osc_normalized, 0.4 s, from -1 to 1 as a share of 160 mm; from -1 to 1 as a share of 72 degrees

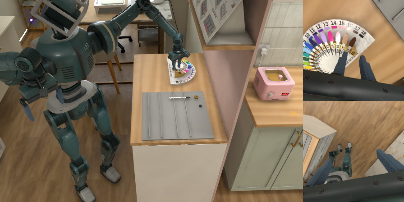R 375 -300 506, 0 0 -100, 0 -100 0, 110. L 218 655 109, -1 0 -100, -27 -96 0, 30. Base. Camera 1137 -554 1191, -51 53 -68, 73 68 -1

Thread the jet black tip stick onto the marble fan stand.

[0.000, 0.000, 0.000, 0.000, 0.000, 0.000, -1.00, 0.233, -0.265, 0.019, 0.002, -0.001, 0.225, 0.46, 0.000, 0.000, 0.000]
